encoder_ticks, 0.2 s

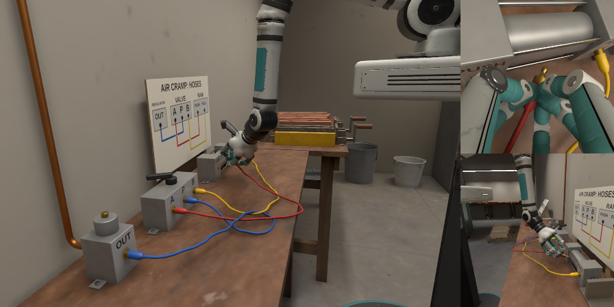R joints -17 61 114 40 -43 111, 619 53 67, 69 -25 -68, -58 -75 -31, 5, tips 0 -10 139, 7 -3 137, 5 7 139, -2 13 141, -11 -10 141. Torso joints 812. Base. Camera -12 891 380, 58 -77 -27, -80 -60 -4
1859,2739,3348,2499,1555,3307,5,0,-10,139,7,-3,137,5,7,139,-2,13,141,-11,-10,141,812,0,0,2048

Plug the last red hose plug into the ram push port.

1865,2739,3356,2464,1550,3316,14,0,7,126,-17,5,115,-13,-16,113,11,-17,111,19,8,111,812,0,0,2048
